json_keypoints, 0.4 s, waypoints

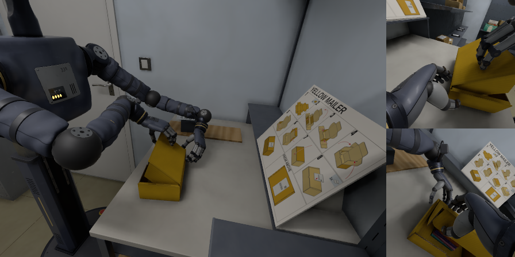R 427 140 140, 18 6 -98, 93 30 19, 52, tips 15 13 124, 21 80 125, 4 80 125, -13 81 122, -28 82 110. L 507 189 60, -54 -45 -71, -64 77 0, 61, tips 15 -9 125, 21 -85 125, 4 -84 126, -12 -85 121, -28 -87 110. Base. Camera 702 -479 564, -21 86 -47, 97 26 4
{"right": {"points": [404.9, 132.8, 257.9, 393.4, 128.9, 133.2, 460.3, 150.7, 147.0], "thumb": [14.8, 13.2, 124.5], "index": [21.3, 80.0, 125.2], "middle": [3.7, 79.9, 125.0], "ring": [-12.7, 80.8, 121.6], "little": [-27.5, 82.4, 109.7]}, "left": {"points": [572.0, 243.2, 145.1, 481.3, 220.0, 59.9, 532.7, 157.9, 60.2], "thumb": [14.8, -9.0, 124.6], "index": [20.7, -85.2, 125.4], "middle": [4.3, -84.0, 125.8], "ring": [-12.4, -84.6, 121.1], "little": [-27.7, -87.1, 109.6]}, "base": [0.0, 0.0, 0.000]}

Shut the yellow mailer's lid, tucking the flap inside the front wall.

{"right": {"points": [369.8, 121.6, 232.2, 385.0, 126.6, 108.4, 445.0, 146.1, 135.6], "thumb": [14.4, 16.6, 124.4], "index": [21.2, 79.7, 125.0], "middle": [3.6, 80.0, 125.0], "ring": [-12.7, 80.4, 121.6], "little": [-27.6, 82.0, 109.6]}, "left": {"points": [571.8, 243.2, 145.0, 481.4, 219.7, 59.8, 531.9, 158.4, 60.1], "thumb": [14.8, -9.8, 124.5], "index": [21.2, -82.8, 125.4], "ring": [-12.4, -84.2, 121.1]}, "base": [-0.1, 0.0, 0.000]}
